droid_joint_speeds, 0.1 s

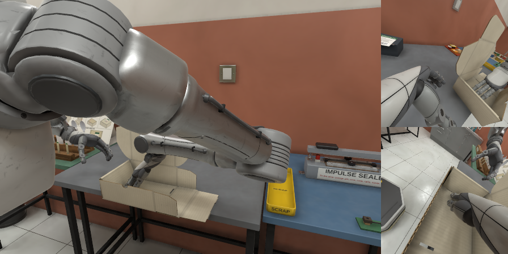R joints 47 39 -71 115 56 -65 -2, 494 -47 815, -3 -23 -97, 12 97 -23, 40, tips 30 105 101, 28 153 108, 4 168 107, -19 156 106. L joints 17 44 -14 103 89 -68 21, 562 230 892, -39 -68 -62, -91 38 15, 90, tips 10 2 134, 25 -104 135, 7 -104 135, -11 -105 131. Torso joints 774. Base. Camera -113 -439 1265, 90 35 -28, 36 -93 -2

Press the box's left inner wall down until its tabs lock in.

[0.00, 0.00, 0.00, 0.00, 0.00, 0.00, 0.00, 0.65, 0.000, 0.000, 0.000, -0.001, -0.019, 0.018, 0.000, 0.000, 0.000, 0.000, 0.000, 0.000, -0.13, 0.14, -0.09, 0.49, -0.29, 0.04, -0.84, 0.13, 0.000, 0.000, 0.000, 0.000, 0.000, 0.000, 0.000, 0.000, 0.000, 0.000, 0.000, 0.000, 0.000, 0.000, 0.000, 0.00]
